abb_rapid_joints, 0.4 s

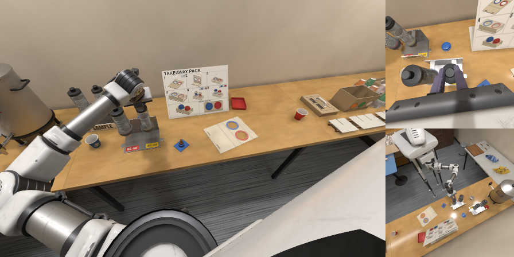R joints -50 86 78 113 119 81 -56, 822 -60 278, 60 -7 -80, -11 -99 -1, 22. Torso joints 673. Base. Camera 241 -35 703, 60 -30 -74, -45 -89 0
MoveAbsJ [-49.8,86.3,78.0,113.3,119.5,81.4,-55.5], vmax, fine, tool0;
g_MoveTo 22.2;
Set_torso [673.4];
Set_base [0.0,0.0,0.0];

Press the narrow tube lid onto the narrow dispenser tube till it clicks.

MoveAbsJ [-49.9,86.3,78.1,113.3,119.6,81.3,-55.4], vmax, fine, tool0;
g_MoveTo 43.2;
Set_base [0.1,0.1,0.0];
